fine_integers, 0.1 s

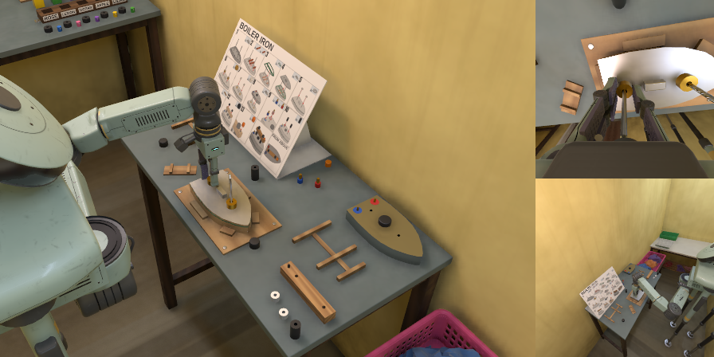R 602 252 65, 0 1 -100, -14 -99 -1, 25. Base. Camera 122 -726 1023, 41 62 -67, 83 -55 0
60227,25238,6508,-31268,2239,23,2461,0,0,0

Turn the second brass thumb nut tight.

60365,25266,6508,-31278,2102,23,3977,-8,-12,-4
